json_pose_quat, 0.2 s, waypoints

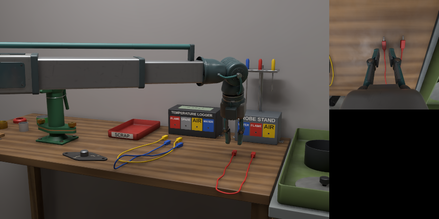R 837 416 59, 5 25 -97, 98 -21 0, 24. Base. Camera 791 -766 400, -14 97 -21, 99 14 -1
{"arm": {"position": [0.837, 0.416, 0.059], "rotation": [0.082, -0.770, -0.625, -0.100], "gripper": 0.024}, "base": [0.000, 0.000, 0.000]}

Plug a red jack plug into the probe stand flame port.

{"arm": {"position": [0.838, 0.424, 0.028], "rotation": [0.082, -0.768, -0.627, -0.101]}}
